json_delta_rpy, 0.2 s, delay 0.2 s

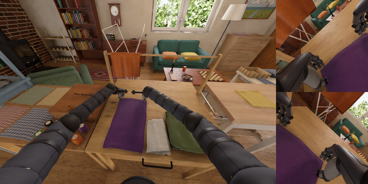R 707 -55 842, 1 0 -100, 100 0 1, 37, tips 15 21 124, 21 73 125, 4 73 126, -12 73 121, -28 75 109. L 732 149 842, 2 -1 -100, -98 22 -2, 37, tips 15 -21 124, 21 -73 125, 4 -72 125, -13 -73 121, -27 -75 109. Base. Head 0 41. Camera 135 0 1438, 75 0 -66, 0 -100 0

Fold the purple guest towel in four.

{}
